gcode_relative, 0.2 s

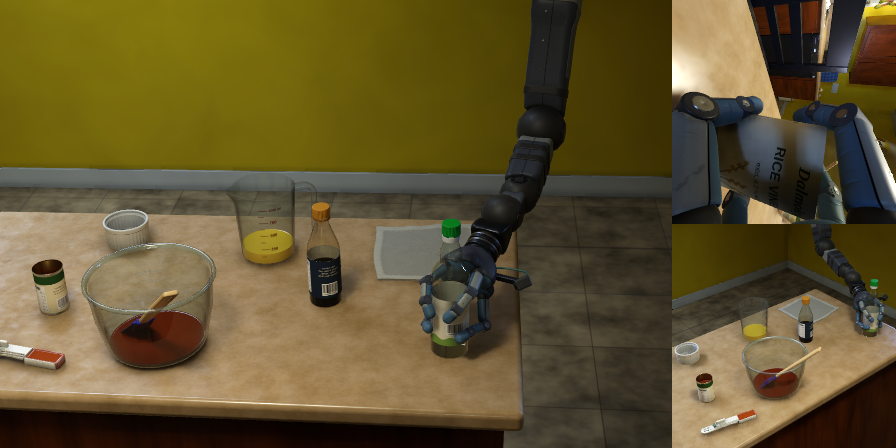R 592 -200 989, 87 -38 -32, -9 -75 66, 46, tips 0 -39 143, 22 1 143, 0 23 143, -34 3 143. Camera 2104 -142 1998, -87 -13 -48, -12 99 -4

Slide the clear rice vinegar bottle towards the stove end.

G91 G1 X0.3 Y-0.3 Z-0.4 A0.0 B0.0 C0.0 S32.0
M100 (thumb) 0.0 -5.1 0.6
M100 (index) 5.3 -4.6 1.9
M100 (middle) -6.1 6.3 1.6
M100 (ring) -6.5 6.1 2.5
